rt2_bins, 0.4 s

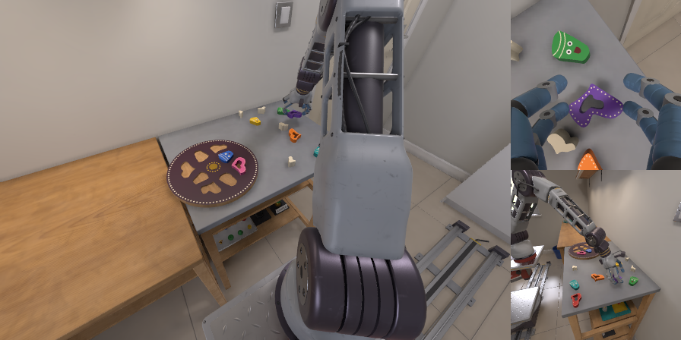R 923 -445 69, 45 -26 -85, -55 -84 -3, 62, tips 18 -39 147, 18 39 146, -18 41 146, -18 -41 147. Camera 303 148 517, 60 -36 -72, -51 -86 0

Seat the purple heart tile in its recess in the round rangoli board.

0 99 198 132 148 115 106 128 128 128 128 128 128 128 128 126 128 128 128 128
